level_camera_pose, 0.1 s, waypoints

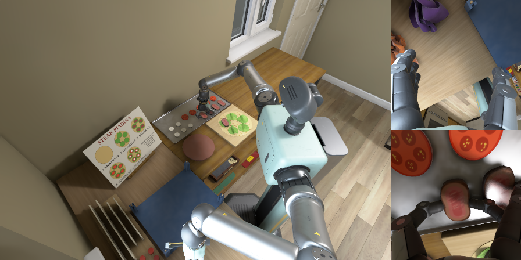R 71 1212 1156, 2 100 2, 83 -3 55, 39, tips 0 -28 128, 23 96 135, 0 28 130, -23 96 135. L 3 921 174, 0 100 0, -3 0 100, 126, tips 0 76 145, 23 -74 147, 0 -74 147, -23 -74 147. Base. Camera 1216, 1 77 64, 100 -1 0
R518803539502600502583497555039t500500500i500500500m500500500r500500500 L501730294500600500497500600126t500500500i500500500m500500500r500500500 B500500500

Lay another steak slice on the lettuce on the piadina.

R518802539502600502583498556024t500502500i500495503m500496499r500500501
